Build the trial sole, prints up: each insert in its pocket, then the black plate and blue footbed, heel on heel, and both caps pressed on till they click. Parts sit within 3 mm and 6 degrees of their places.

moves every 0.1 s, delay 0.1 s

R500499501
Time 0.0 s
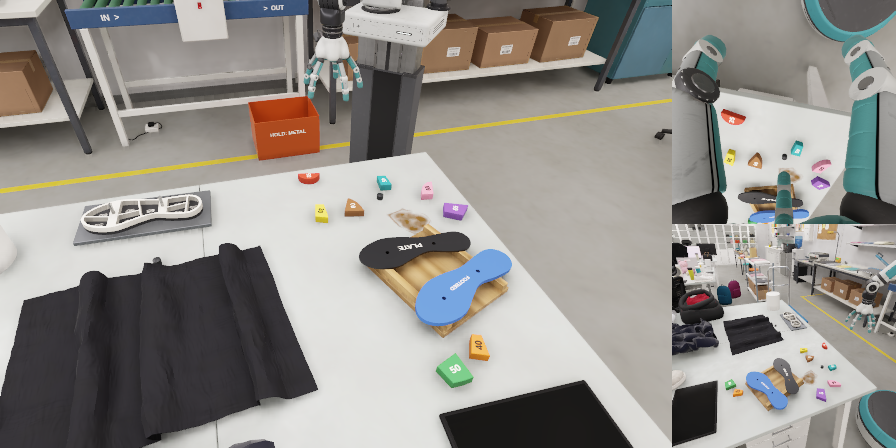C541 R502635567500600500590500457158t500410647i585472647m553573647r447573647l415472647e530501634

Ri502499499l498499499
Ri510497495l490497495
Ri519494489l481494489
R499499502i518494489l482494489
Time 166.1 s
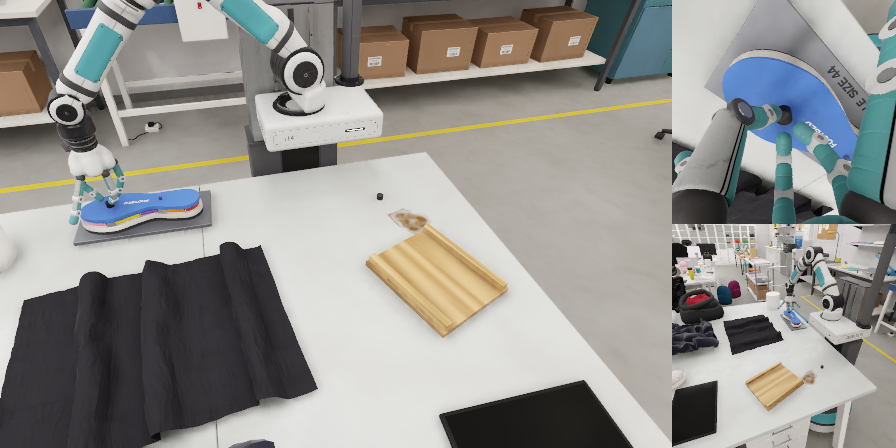C541 R357669466500600500600500504018t500483647i612464630m510514647r490514647l392465633e425538498

Rt500506499m496495499r504495499
Rt500506499m496495499r504495499
Rt500506500m496495500r504495500
Rm497496500r504496500
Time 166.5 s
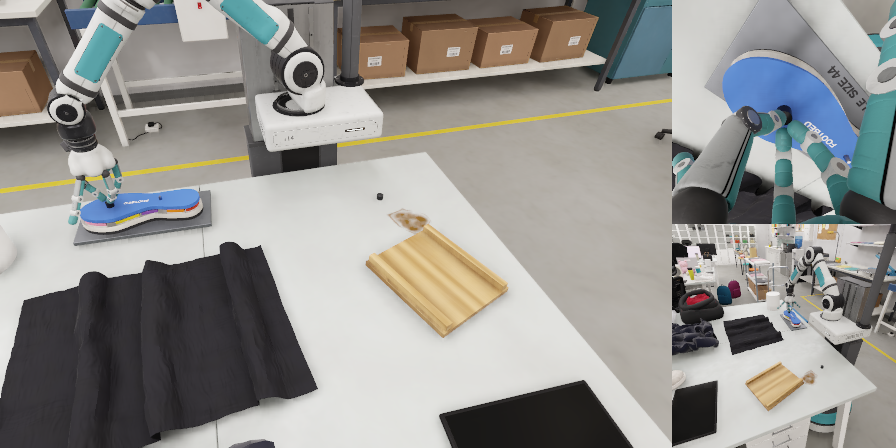C541 R357669466500600500600500504005t500491646i613463629m507509647r493509647l391464633e425538498

Rt500504500m495495502r505495502
Rt500504498m495495498r505495498
Rt500513493i497501502m490489491r509489491l499500499
Rt500513492i495502504m489488490r511488490l501500501
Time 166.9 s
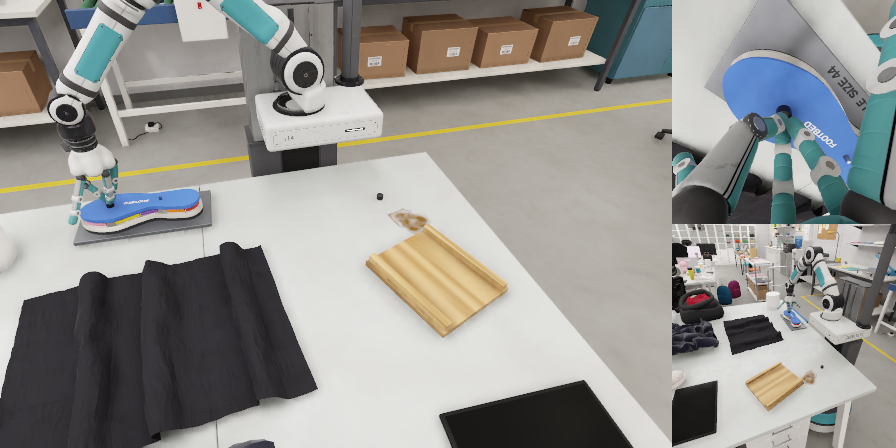C541 R357669466500600500600500504000t500494647i613463629m506506650r494506650l391464633e425538498

Rt500506497i494502505m493494496r507494496l507502505
R500500500t500502499i494502505m495496497r505496497l504502504
R501501500i494502505m495496497r505496497l502501502
R501504501t500502498i494502504l502501501
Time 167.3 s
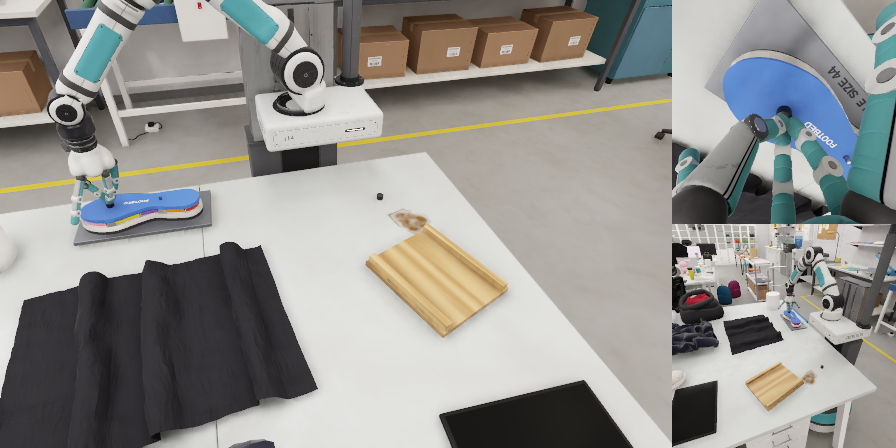C541 R356669466500600500600500504000t500495646i606466635m507506650r494506649l396466637e425538498

R501507501i495501503l500500499
R501510500t500505497i499500501m493493495r506494495l498499498
R501512500i502499499r507493495l494498495
R501515500i504499498l492497494
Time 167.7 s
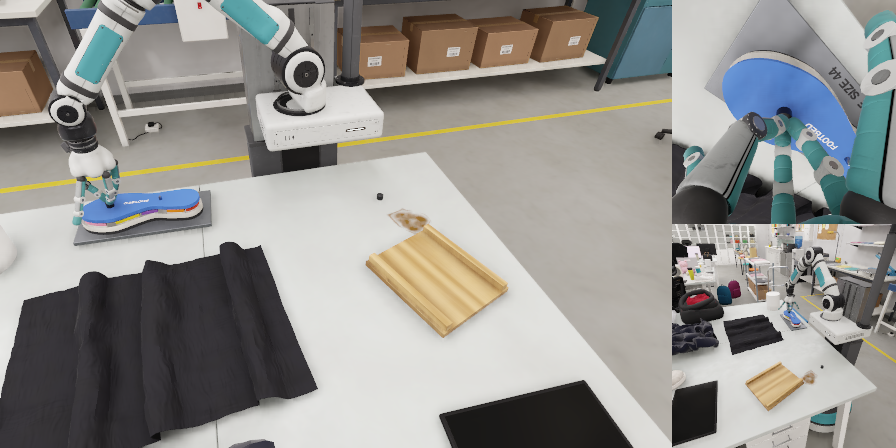C541 R356670466499600500600501504000t500496645i602467638m507507650r494507649l399467639e425539497

R502517500i503499498
R501517500
R501516500i503499498
R502513500
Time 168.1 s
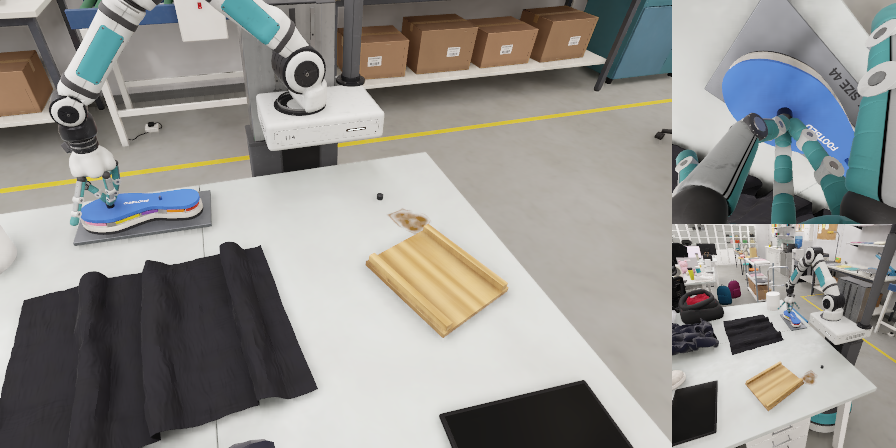C541 R356670466499600500600501504000t500497645i605466636m507507650r494507650l393465635e424539497

R502508500
R502502500i502500498
R501498500
R501497500
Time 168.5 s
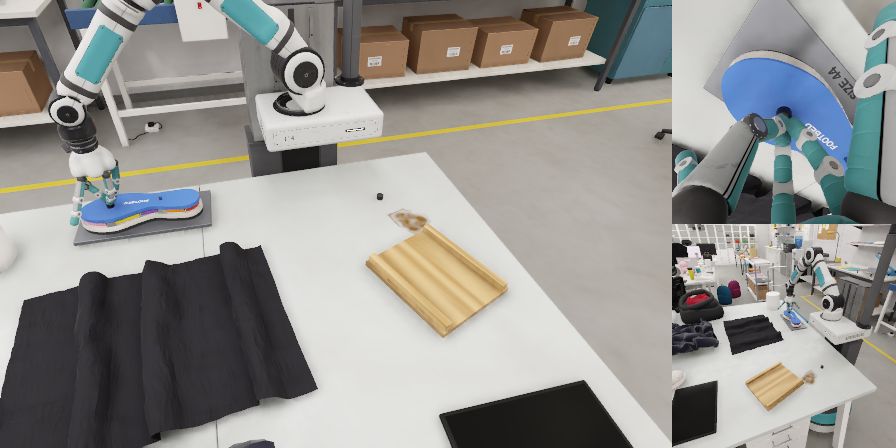C541 R357670466500600500600500504000t500496646i606466635m507506649r494506649l393465635e425539497

Rl498499498
Ri503499497
Rt500506497m493493495r507493495l498500498
R501498501t500507496i503499497m492492494r508492494l498500499
R501494501t500508496i503499497
R501490500t500508495m491491493r509491493l499499499
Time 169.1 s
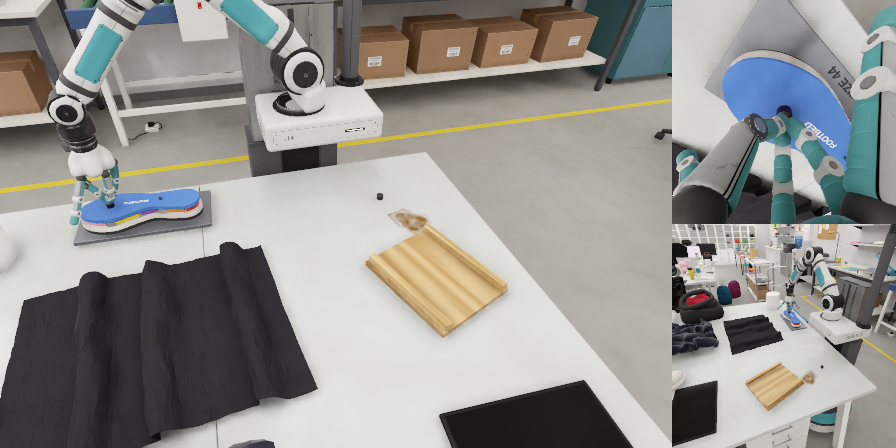C541 R356669466500600500600500504000t500496646i604466637m506506649r494506649l394466635e425538498

R501488500t500502499i499500500m494496497r505495497l503501503
R501489500i501499499
R501493500i503499498m495496497r505496497l502501501
Rl499500499
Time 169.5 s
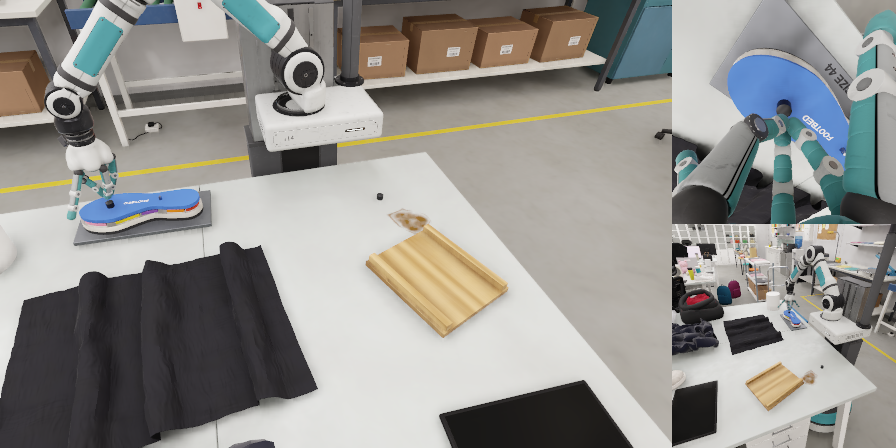C541 R357665466500600500600500504000t500495646i601467639m507506650r493506650l395466636e427536498

hold
hold
Ri502499498 B497498500
B487493500
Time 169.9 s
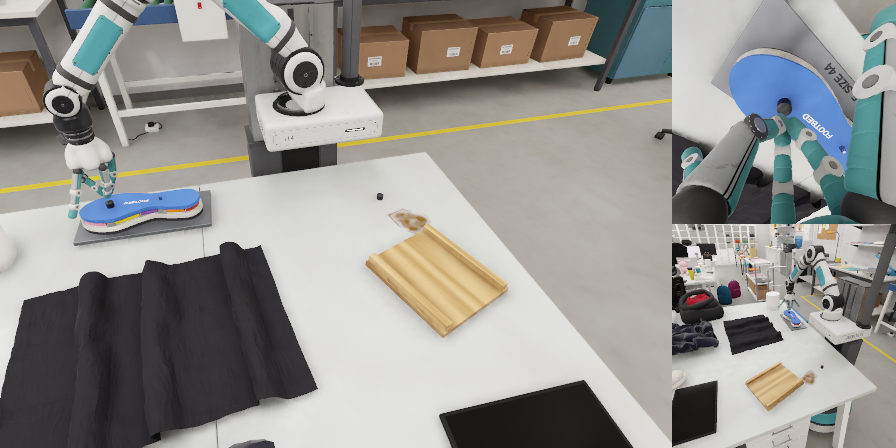C541 R356664466500600500600500504000t500495646i605466636m507506649r494506649l398467638e427536499

B475487500
B464482501
Rt500502498 B459479501
B458478501
